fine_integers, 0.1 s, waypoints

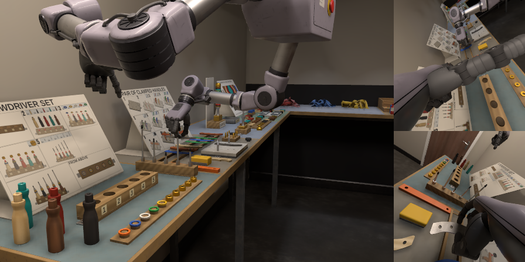R 446 -95 936, 1 0 -100, 5 100 0, 10, tips 15 28 109, 22 61 110, 5 44 66, -12 41 59, -28 39 54. L 390 329 1117, -8 15 -99, -49 85 17, 75, tips 122 -2 33, 30 -143 97, 5 -41 64, -11 -38 59, -27 -36 55. Base. Camera -302 959 1196, 53 -83 -18, -84 -54 0
44579,-9539,93627,739,31339,31,966,1459,2776,10877,2210,6074,11031,500,4411,6631,-1158,4145,5890,-2753,3940,5377,38999,32923,111694,7951,-29854,-2558,7505,12229,-194,3258,3032,-14341,9663,500,-4058,6425,-1124,-3774,5895,-2672,-3563,5474,0,0,0

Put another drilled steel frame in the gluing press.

42160,-14549,93665,564,31433,36,0,1769,4072,10278,2110,4925,10375,500,4400,6634,-1156,4194,5773,-2742,3943,5320,39072,32828,111712,7944,-29884,-2505,7486,12227,-107,3218,3056,-14334,9671,500,-4067,6427,-1075,-3612,5958,-2695,-3479,5525,11,8,-1
